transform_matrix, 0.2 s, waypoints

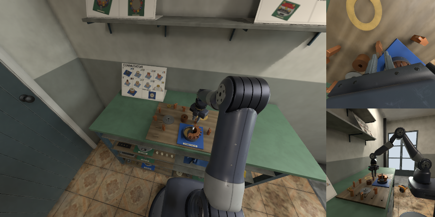R 547 47 72, 0 0 -100, -57 -82 0, 22. Base. Camera 20 171 690, 68 15 -72, 22 -98 0
matrix: 0.821 -0.572 -0.002 0.547 -0.572 -0.821 0.001 0.047 -0.002 0.001 -1.000 0.072; gripper: 0.022
base: 0.000 0.000 0.000

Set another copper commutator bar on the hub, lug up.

matrix: 0.822 -0.570 -0.001 0.547 -0.570 -0.822 0.001 0.047 -0.002 0.000 -1.000 0.061
